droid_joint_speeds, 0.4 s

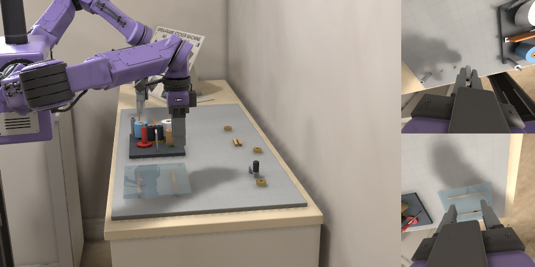R joints 138 73 50 113 -39 -111 78, 444 -343 143, 0 0 -100, -10 -99 0, 58. L joints 146 41 40 122 -36 -79 46, 413 176 118, 0 1 -100, -55 -84 -1, 14. Torso joints 672. Base. Camera 230 -1585 574, 20 93 -32, 98 -22 -2

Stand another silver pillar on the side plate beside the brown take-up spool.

[0.00, 0.00, 0.00, 0.00, 0.00, 0.00, 0.00, 0.39, -0.22, -0.85, 0.47, -0.53, 0.40, 0.04, 0.25, 0.92, -0.001, 0.000, 0.000, 0.000]
